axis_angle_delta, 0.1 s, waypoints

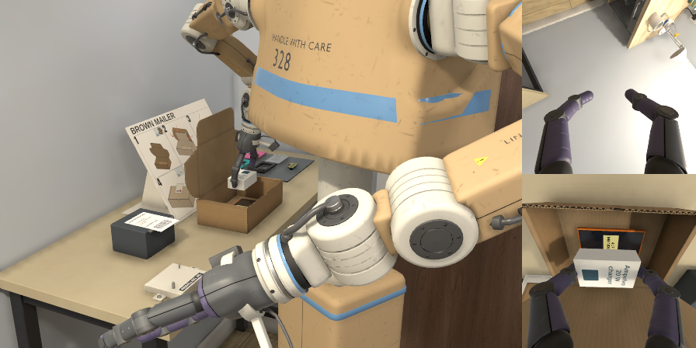R -139 -589 109, 11 -18 -98, 85 53 0, 77, tips 0 -50 146, 0 44 147. L 508 263 331, 71 -52 -47, 70 53 48, 47, tips 0 33 146, 0 -32 147. Base. Camera 665 730 666, -52 -79 -33, -83 55 0

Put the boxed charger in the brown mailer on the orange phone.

right position: 0.2 0.0 -4.8; rotation: 0.40 -0.73 -0.56 0.7; gripper: 6.2; thumb: 0.0 3.0 -0.4; index: 0.0 -4.3 -1.2
left position: 0.0 0.0 0.0; rotation: 0.64 0.36 -0.68 0.6; gripper: 4.8; thumb: 0.0 0.0 0.0; index: 0.0 0.0 0.0
base: 0.0 0.0 0.0
